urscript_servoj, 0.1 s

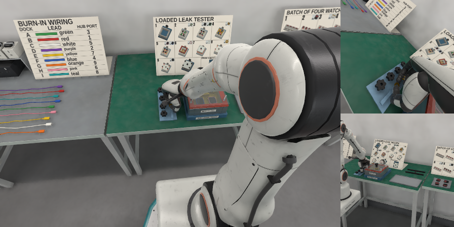R joints -3 4 135 64 15 -86, 539 91 13, 1 1 -100, 93 38 1, 3, tips 25 48 155, 26 83 156, 9 62 99, -14 57 89, -30 56 80. Torso joints 416. Base. Head -6 54. Camera 14 149 673, 59 -6 -81, -10 -99 0
servoj([-0.0515, 0.0664, 2.3605, 1.1135, 0.2548, -1.4983])
rq_move(250)
set_thumb([0.025, 0.048, 0.155])
set_index([0.026, 0.083, 0.156])
set_middle([0.009, 0.062, 0.099])
set_ring([-0.014, 0.057, 0.089])
set_little([-0.030, 0.056, 0.080])
set_torso([0.416])
set_base([0.000, 0.000, 0.0000])
set_head([-0.1045, 0.9410])

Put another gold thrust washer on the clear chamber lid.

rq_move(255)
set_thumb([0.025, 0.056, 0.152])
set_index([0.027, 0.076, 0.154])
set_middle([0.009, 0.061, 0.096])
set_ring([-0.014, 0.057, 0.085])
set_little([-0.029, 0.057, 0.077])
set_base([0.000, 0.000, -0.0001])
set_head([-0.1060, 0.9408])
